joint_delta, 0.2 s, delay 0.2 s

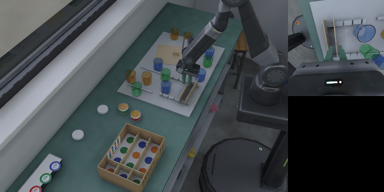R joints -7 41 109 0 30 -72, 445 -16 913, 0 0 -100, 98 -18 0, 18. Torso joints 535. Base. Camera 310 1194 2066, 20 -66 -72, -96 -28 -1

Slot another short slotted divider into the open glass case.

R499551501500448501500 B500500500
